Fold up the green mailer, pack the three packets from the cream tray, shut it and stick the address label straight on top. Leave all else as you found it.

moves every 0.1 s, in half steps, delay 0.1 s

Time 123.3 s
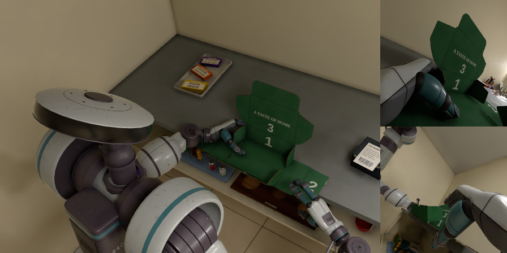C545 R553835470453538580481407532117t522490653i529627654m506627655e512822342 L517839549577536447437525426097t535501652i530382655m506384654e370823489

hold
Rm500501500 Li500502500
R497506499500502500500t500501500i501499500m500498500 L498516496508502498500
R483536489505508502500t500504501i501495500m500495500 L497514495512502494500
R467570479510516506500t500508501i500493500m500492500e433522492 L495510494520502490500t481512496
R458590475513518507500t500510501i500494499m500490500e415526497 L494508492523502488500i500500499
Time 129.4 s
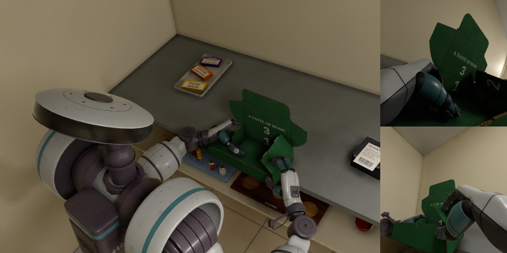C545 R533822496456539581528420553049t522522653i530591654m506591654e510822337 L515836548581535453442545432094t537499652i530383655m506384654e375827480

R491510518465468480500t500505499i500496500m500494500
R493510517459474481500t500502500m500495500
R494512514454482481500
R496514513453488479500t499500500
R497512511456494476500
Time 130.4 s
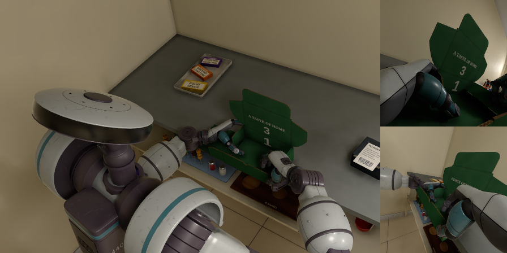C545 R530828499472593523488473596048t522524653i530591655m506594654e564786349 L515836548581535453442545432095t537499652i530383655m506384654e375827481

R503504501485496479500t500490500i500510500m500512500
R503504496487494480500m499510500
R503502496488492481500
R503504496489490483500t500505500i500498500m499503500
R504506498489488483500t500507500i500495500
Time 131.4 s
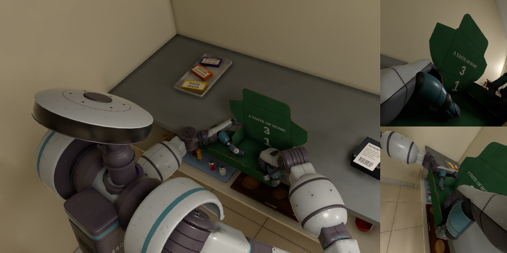C545 R533830498502600504458498591059t522522653i530595655m505609654e570780363 L515836548581535453442545432094t537499652i529384654m506384654e375827480

R508508512488468486500
Li501499500
R503504505493494499500t500503500i500497500m500496500
hold
Rt500503500i500497500
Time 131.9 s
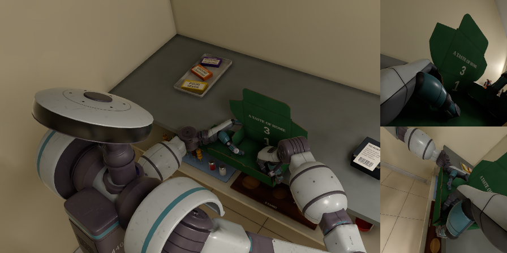C545 R534830499508600499445506584053t522526653i530593655m506606654e571778369 L515836548581535453442545432095t537499651i530384654m506384654e375827480

R501502502500500500500t500503500i500496500m500497500 L501502502500500500500
Rm500496500 Li501499500
Rt500503499i500496499 Li501499501
R502500499t500503499i500496499m500496500 Lt484511497i500499501
Lt484510497
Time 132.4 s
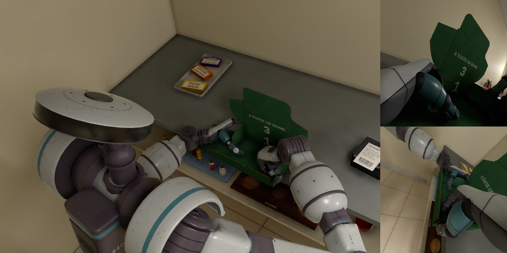C545 R534830499508600499445506583046t522529653i530589654m506603655e572778369 L516835548581534453442543431100t533503651i530382655m506384654e374827481

R503504501496498500500 L498514496508502498500
R505510506483488498500t500502500 L495526494514502497500i500501500
R507512510475480495500i500498500 L494534492518502495500
R506512511478484496500 L496534493516502496500t484512496
R505510506487494496500t500502500i500498500m500498500
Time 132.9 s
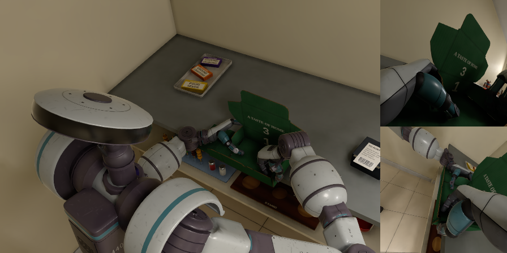C545 R535831500511599489438515577042t522531652i530587654m506600655e572776379 L515836548582534454443547433095t537499652i530383655m506384654e375827479

R505510502492498497500i500498500 Lt481514496
R505506504496500497500m500498500 Li501500499
R505506506496500497500t499502500i500497500m500498500 L503526496
R505504506496500497500
R507504505496500497500t500502500i500498500m500498500 Lt480515496
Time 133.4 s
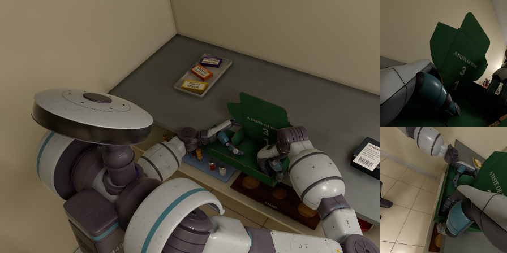C545 R535833500513598484438521575037t522534652i530585654m506598655e572776381 L515836547581536453441547434093t538497652i530384654m506384654e375827480

Rt500502500i500498500 Lt480516496
Rm500498500
R502502504t500502500i499497500 L502502504500500500500
Rm500498500
Rt500502500i500497500 Lt481515496
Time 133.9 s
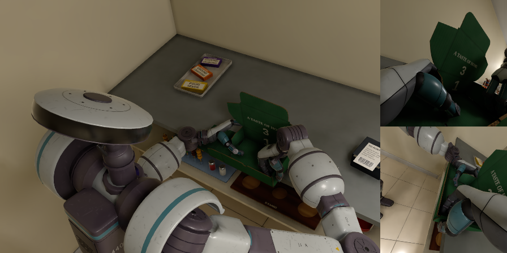C545 R536833500514598483438522575032t522536653i530583654m506595654e572777382 L515836548580536452440544432097t535501651i530384654m506384654e373826482

R503500501500500500500t500503499m500498499 Lt483512497i500500501
Rt500504499i500496499m500498499 Lt483510497
Rt500505499i500494499m500498500 Lt483511497
Rt500505499 Lt484510497
R501504502t500506499i499494499m500498500 L499522498509500500500
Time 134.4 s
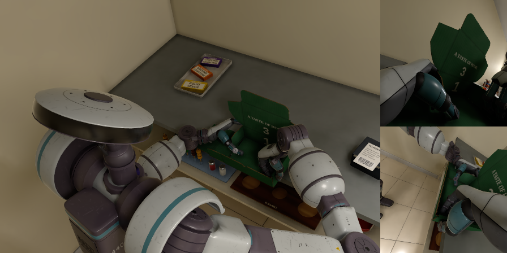C545 R536833500514598483438522575029t522538652i530582655m506592654e572776382 L515835548581535453441545432099t533503651i530383655m506384654e374827481

R504508503496500497500t500507498i499493498 L499532494514500497500
Rt500508498m500497499 L500536491516500496500t483511496i500500499
R502508504t501509498i500493498 L503534492t482512496
Rt501509498
Rt501510497i500493498m500499500 L505530493508498498500t480513497
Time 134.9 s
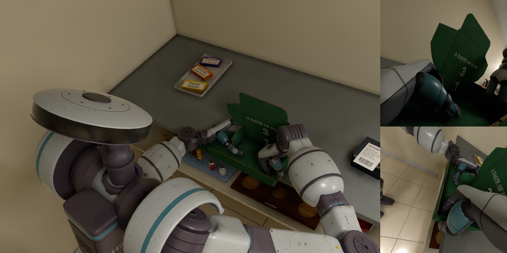C545 R536833500515597482438524575023t522540652i530579654m506589653e572776383 L514836548581536453441547434095t538499651i530384654m506384654e375827480

Rt501511497i500492498m500498500 Lt480514497
Rt502512497 L506528495
Rt502513497i500492498m500498500
R502504504501500502500t502514496i500491498m500498500
R504504500509498509500t502515496i500490498 Li500500501
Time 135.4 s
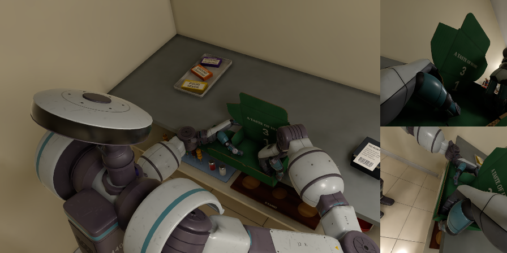C545 R536833500515597482438523575021t521540652i530578654m506587653e572776383 L514836548581536453441547434094t539498652i530383654m506384654e375827480

R507504496520498517500t502517495i500489497m500498499
R508504494527500522500t502518494i499488496m500497499 Li500501501
R508504494528500524500t502518495i499486496
R509504495528500524500t503517495
R509504495529500526500t504517495i500485495m500498500
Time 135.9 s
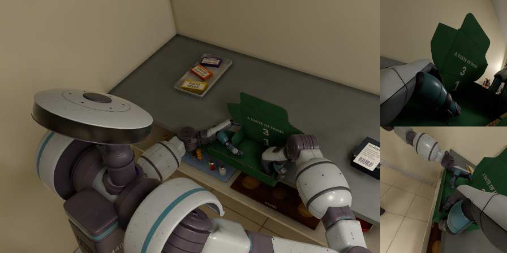C545 R537833499498600502436497577016t521545651i529577654m506584653e571779368 L514836548581536454441547434094t540498652i529383655m506384654e375827480

R510504497529500526500t504518494i500483494m500496499
R510504497529500526500t504518494i500483494 Lt479515496i501501499
R510504497528500524500t503517494i499482494m500496499
R508504498527500522500t503518494i499483494m500496499
R506504499519500515500t503518494i499483494
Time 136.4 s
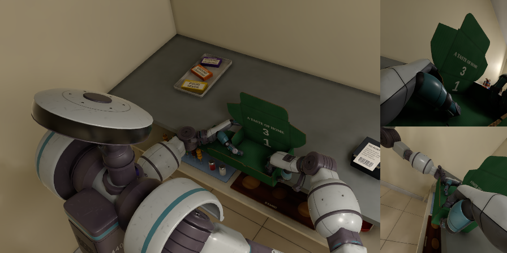C545 R538834498480595523439470573007t522549650i530573654m506581652e565785356 L514837548581536453441547434093t539498652i530385654m506384654e375827480

Ri500483493m500497499 Li500499500
Rt503517494m500496499
hold
hold
R499500507494500497500 L503510492t479517496i501495500m500496500
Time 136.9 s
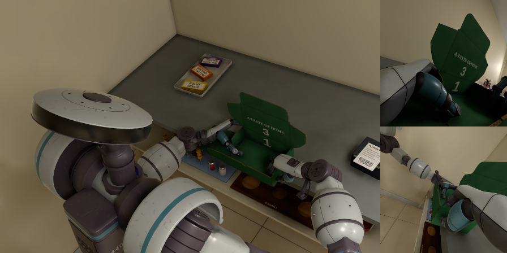C545 R539834498477593528440463572006t522550650i530573654m506580652e564786354 L514836548581536454441547434095t539499651i530383654m506384654e375827480

R499500507488500490500 L502494495i501494500
R498500510484500486500 L500478496t480518496
R499500507484500486500 L493472499
R498498505484500486500e520476530 L471482517t486512496
R497498504482500487500t503518493i499482493m500495499 L448496538t489507497
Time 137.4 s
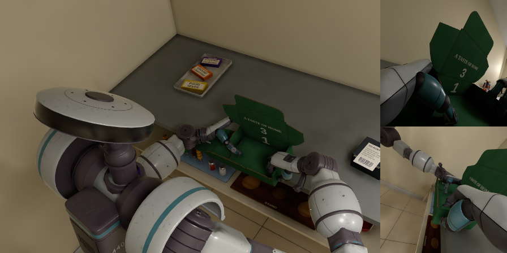C545 R539834499487598517437479575006t522550651i531572654m506580652e569782360 L513831548582535455443549434115t523514649i530378654m506380654e372827480

R496502502481500485500 L432508551t495503498
R495504503482502487500 L430510552t495501499i500501501e472486519
R496504502489500492500 L430512552t498493504i499503501m500501500
Rt503520492i498482493m501495498 L431512554t498491504i499502500m500499500
L430512552t499491502
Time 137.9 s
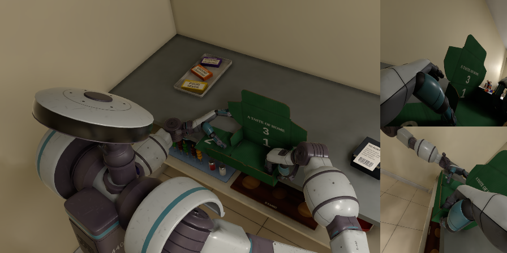C545 R539833499495600506436492577005t522549651i531571653m506579653e571779366 L496831561582536456443550435108t522508652i530380655m506380654e366824484

L431504545503502501500t499497500m500502500
L431478506508508507500t499497500i500503500m500506500
L433452462516514514500t500494501i500507500m500509500e405464513
L443434437525520518500t500491501i500509500m500511500
L456434433533522517500t500490500i500510500m500511500
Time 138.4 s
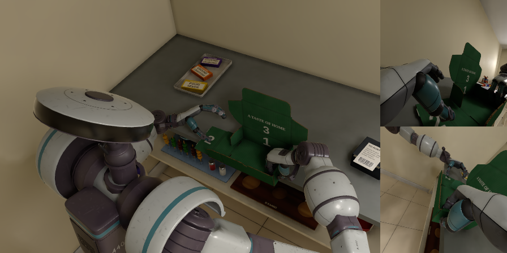C545 R539833499495600506436492576005t521549651i530571654m507578652e571779366 L479824560575547454434552445090t521499653i530387655m506389654e349817488

L483434441542524512500t500489500i500510500m500511500
L508440446551526507500t500489500i500511500m500510500
L534448449556528507500t500489500i500511500m500510500
L554462447557530506500t500490500i500511500m500511500
L574478448556532507500t500491500i500510500m500510500
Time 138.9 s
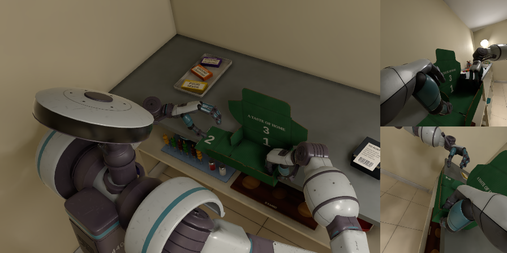C545 R538833499495600506436492576005t521549651i530571654m507578652e571779366 L483810546561572467422562492053t521481653i529406655m506409654e343810497

L591494446552532509500t500491500i500505500m500505500
L603502447548530511500t500492500i500505500m500503500
L607506445548530511500t500499500m500502500
L607506445549530508500t501490498i500510498m500505499
L599506447547528507500t500498500i500501500m499500500
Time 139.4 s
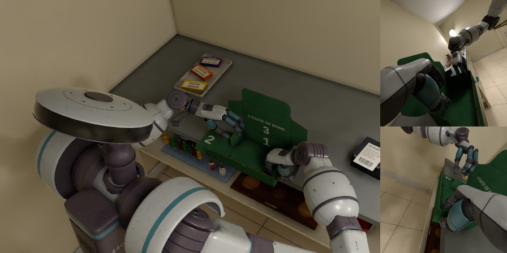C545 R538833499495600506436492576005t521549651i530571654m507578652e571779366 L508811533548587488421549538033t522469653i529417654m506415654e361807512

L565504464530518507500t500495499i500502500m500501500
L528502485t500502501i500497501m500498501
hold
L496500502499500498500m500499500
hold
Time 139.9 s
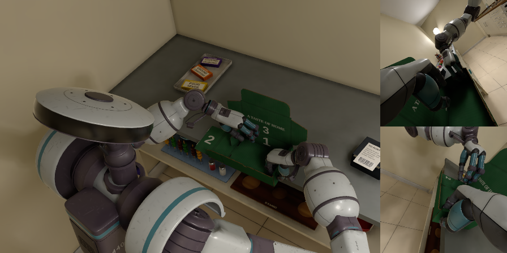C545 R539833499495600506436492576005t521549651i530571654m507578652e571779366 L513811530545589494422543546036t521471653i529414655m506413655e369807516

hold
hold
hold
hold
L499500498
hold
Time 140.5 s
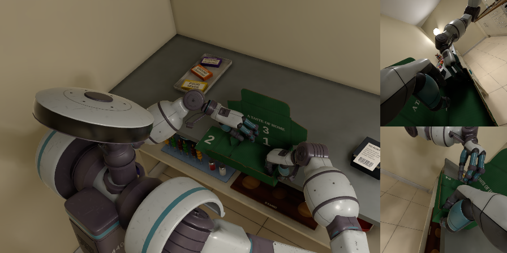C545 R539833499495600506436492576005t521549651i530571654m507578652e571779366 L513811530546589494423543546037t521471653i529414655m506413654e369807516

Rt505521492i499482493m499496499
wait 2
Lt505498500i501494501m500499500
Lt534483497i502474500m500484504
Lt558458483i505438487m500449503
Lt557437462i506427472m500427490
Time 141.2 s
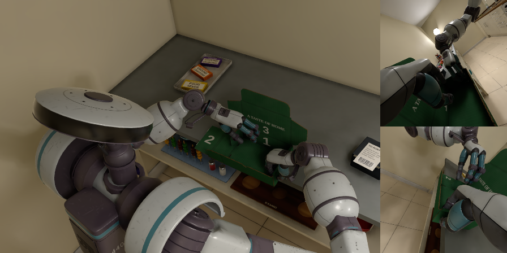C545 R538833499495600506436492576005t521549651i529571654m505578652e571779366 L513811530546589494423543546047t558453650i532382654m506391660e369807516

Lt524428448i505447472m501422469
Lt491441454
Lt482466474i502489490
Lt494490491i501503502m500497497
Lt499505507i498553523m500530520
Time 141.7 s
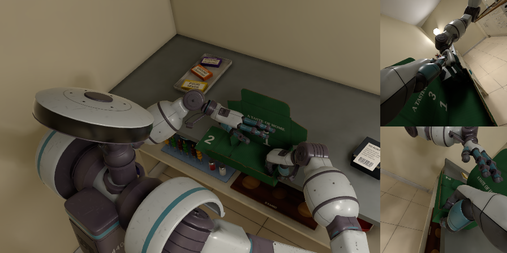C545 R538833499495600506436492576005t521549651i529571654m505578652e571779366 L513811530546589494423543546030t577375592i537332629m506315631e369807516

Lt498521521i494606503m500599521
Lt485533528i493605451m501628471
Lt471536523i496558434m501592427
Lt475526516
Lt487512504i500500487
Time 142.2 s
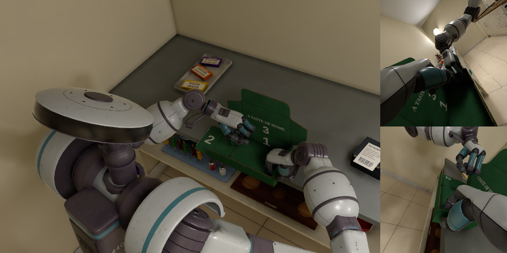C545 R538833499495600506436492576005t521549651i529571654m505578652e571779366 L513811530546589494423543546000t549417627i530448582m507450584e369807516

Lt496505501i500500496m500500493
Lt499502500
L521510493499498503500t499502500
L562522481495494507500t499500499
L597534470491492509500t498500499
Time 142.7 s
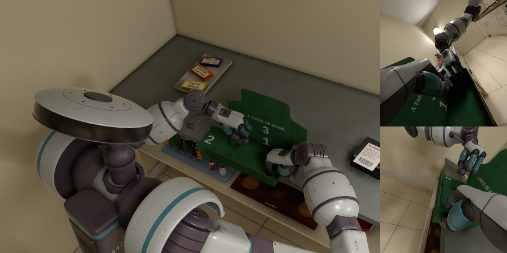C545 R538833499495600506436492576005t521549651i528571654m505578652e571779366 L520814527543590493420542544000t549421626i530448580m507450580e373808516

L611538467490492512500t497499499
L609538466492492511500
L603534465494492510500t498499500
Rt505520492i501481492m500497499 L590532465495492507500e586516474
L573532467
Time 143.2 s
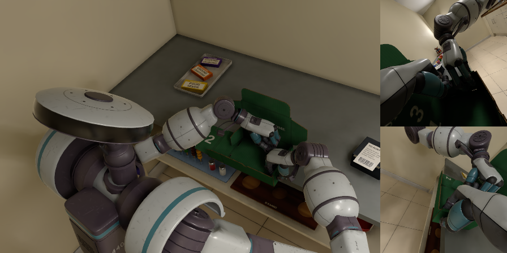C545 R538833499495600506436492576005t521549651i529571654m505578652e571779366 L543822519536593489415538537000t548421627i530447580m507450580e398812513

L549532473
L527536482500498500500
L510532493
L504532498t498500500
L501538497
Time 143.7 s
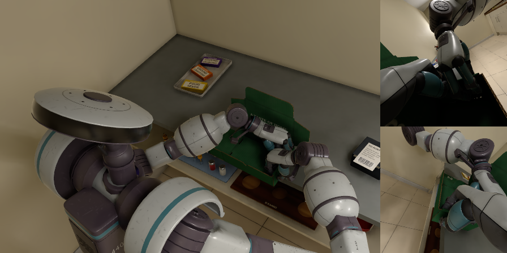C545 R539833499495600506436492577005t522549652i531571654m505578652e571779366 L550827516536592488414538535000t548418623i530447579m507450580e403813509

L500542496t498503503i499500500
L499548494
L499554494
L499556494t498505507i500500499
L500550496t497506508
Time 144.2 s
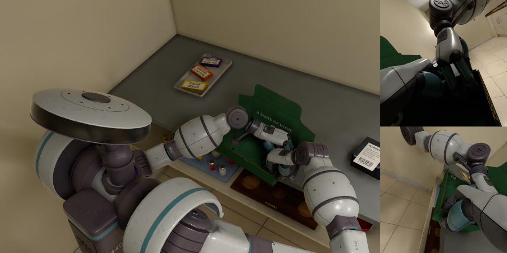C545 R539833498495600506437492577005t521548652i531571654m505576652e571779365 L550830515537592486414539534000t548416620i530445579m507450580e403814508

Lt496507510
Lt496508511i499502499
R498504505499500498500t504524491m500502501 Lt495508512
Lt495507510
Rt501524491i498482493m501500500 Lt498503505i500499499
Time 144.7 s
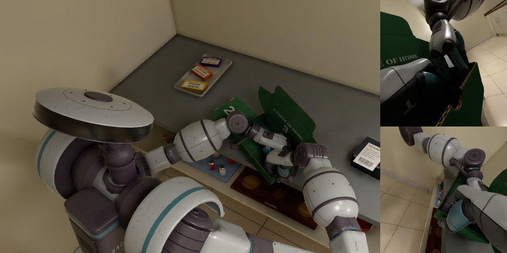C545 R538833499495600506437493577007t525546652i531571654m505576652e571779365 L550835515536592487414538535000t544425632i529446578m507450580e402816507

R500504500 L503496496t500501503i500499499
L501476497t501498499i500501500
Rt501518494i499485495 L496450500t501497498
Rt500505498i500494498 L480438506499504498500t502495496
Rt500498500i501499499m500501500 L457448513498506496500t502494495
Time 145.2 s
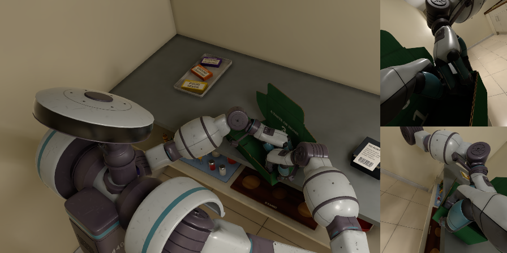C545 R539833499496600506437493577006t524548652i529574655m506576652e571779365 L549827515537592489415538536000t544425633i529446578m507450580e402813510

Rt500497500i501499499 L426468522495510496500t502495495
Ri500499499m500502500 L404482532493514495500t502496496
Rt500498500i500500499m500502500 L390488536492516493500e411492510
Rt500497500i500503500m500504500 L386490536491516491500
Rt500491500i500508500m499507501 L387492534491516491500
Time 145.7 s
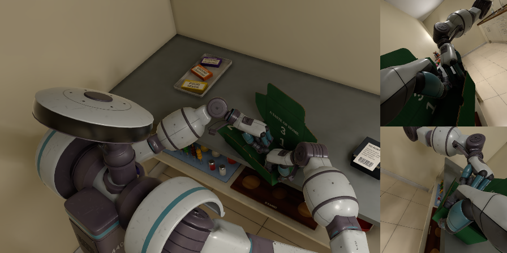C545 R539834499496600506436493577012t524544652i530575654m506579652e571779366 L526820523540589481421545542000t547423630i529446578m507450580e383811514

R500494500498498501500t499491501i500507501m499507502 L389492533491516491500
R496456502493492495500t498493501m500504502 L387498525490512489500
R493418508488486490500t498500501i500500501 L384504515489510488500
R490404525491486491500t498505500i500495500m500497501 L381508505488508486500i500501500
R491426543495486496500t499506500i500494500m500496501 L380512499488506486500
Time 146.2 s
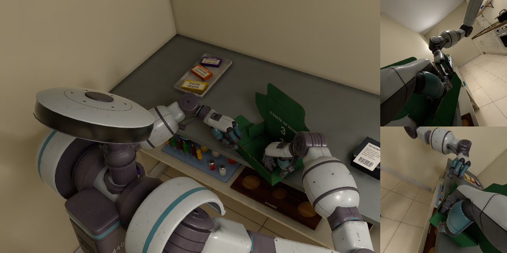C545 R538820501500600501431499572024t521537653i530580655m506584654e574774373 L498819528547583470431556546000t547423630i529446578m507450580e360809510

R489468566503490505500t500505500i500494500m500495500 L381518496486504487500
R489504584511494512500t500504500i500494500m500495500 L385520496488504486500
R485548584513502516500t500504500i500494500m500495500 L393534501488504486500i500501500
R481574573514506513500t500504500i500494500m500495500 L403548505489502488500
R480588553513508511500t500504500i500494500m500495500e464550521 L429546507491502491500
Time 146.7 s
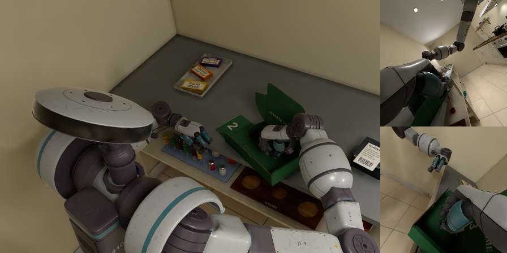C545 R534823519491599507429489570008t521544653i530570655m506576655e569780388 L471824528556573462440568541000t547423630i529447578m507450580e340809495

R483588538511508508500t500504500i500494500m500495500 L459532503495502494500
R493582522t500504500i500496499m500495500 L485516501
R497576508t500504500m500494500
R500548500t500504500m500494500
R497530499t499501500m500497500
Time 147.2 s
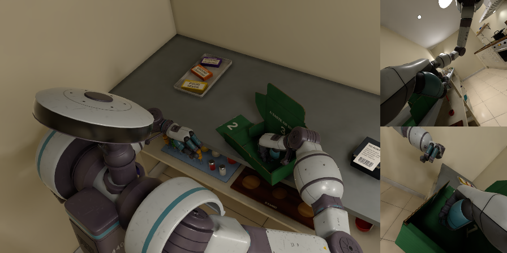C545 R532838524488599512432483572000t522552653i530567655m506567655e564787390 L466828527558571460442571541000t547423630i529447578m507450580e338809492

R496530500t499505498i499493498m500498499
R496528502501500502500t501515494i499486495m500495497
R496528502t503525490i499480492m500492496
Rt503526488i499480491m500493496
Rt503524489i498481491
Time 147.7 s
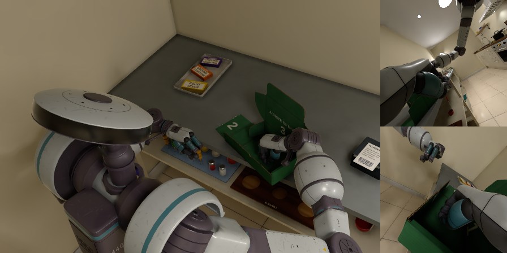C545 R532839524488598512432483572000t521559650i536561654m505563652e564787389 L466829527558571460442571540000t547423630i529447578m507450580e338809492

Rt503520489i495484492 L501498506
Rt503516491i493491495 L502496508
Rt503515492 L504496507
Rt504515493i495491496
Ri497488495
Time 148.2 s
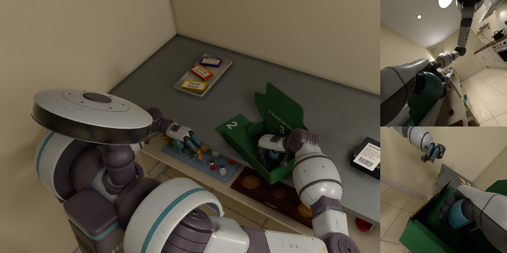C545 R531839525487598513432482571000t519562648i531559652m505564652e563788389 L466828528558571460442571540000t547423630i529447578m507450580e338809493

Rt506516494i498487494
hold
Rt505515493i497489495
Rt503514492i495492496 Lt506494498i500503518m500501507
Rm501494498 Lt522480490i503483553m500494541
